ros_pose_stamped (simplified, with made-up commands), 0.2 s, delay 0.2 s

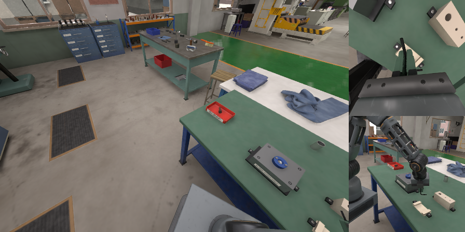R 290 -344 117, 38 0 -92, 39 -91 16, 4. Base. Camera 10 203 684, 60 32 -73, 47 -88 0
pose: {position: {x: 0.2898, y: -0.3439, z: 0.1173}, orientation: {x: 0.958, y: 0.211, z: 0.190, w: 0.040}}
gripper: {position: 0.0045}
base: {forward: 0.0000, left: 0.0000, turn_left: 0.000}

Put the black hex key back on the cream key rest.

pose: {position: {x: 0.2596, y: -0.3615, z: 0.0771}, orientation: {x: 0.896, y: 0.440, z: 0.050, w: 0.018}}
gripper: {position: 0.0000}
base: {forward: -0.0001, left: 0.0000, turn_left: -0.001}
